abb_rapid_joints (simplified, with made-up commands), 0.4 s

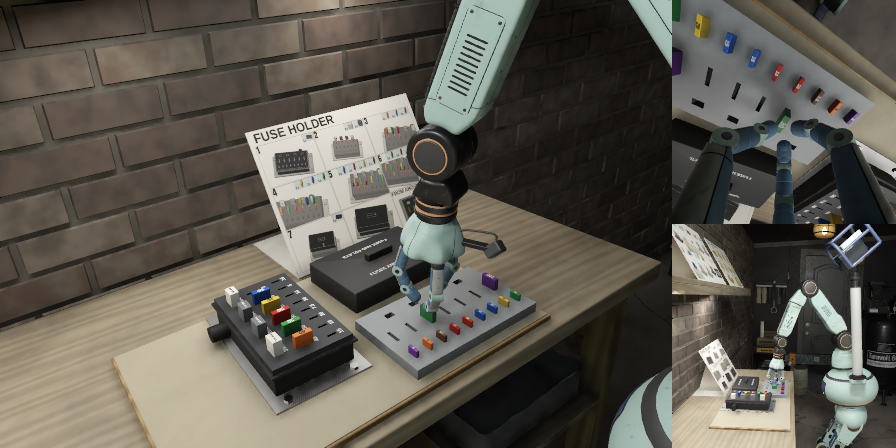R joints -16 26 128 -10 15 -70, 382 111 74, 10 1 -99, -10 100 0, 18, tips 0 -17 146, 15 9 146, -15 8 146. Torso joints 306. Base. Camera -175 546 555, 80 -41 -44, -48 -87 -6
MoveAbsJ [-16.3,26.0,127.8,-10.1,15.1,-69.9], v10, fine, tool0;
g_MoveTo 18.1;
Set_thumb [0.0,-17.1,146.2];
Set_index [14.8,9.0,146.4];
Set_middle [-14.5,8.5,146.2];
Set_torso [305.6];
Set_base [0.0,0.0,0.0];

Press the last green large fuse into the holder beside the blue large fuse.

MoveAbsJ [-16.0,28.1,127.9,-11.7,13.1,-68.0], v40, fine, tool0;
g_MoveTo 26.1;
Set_thumb [0.0,-21.1,146.2];
Set_index [17.8,11.0,146.3];
Set_middle [-18.5,10.5,146.2];
Set_base [-0.1,-0.1,0.0];
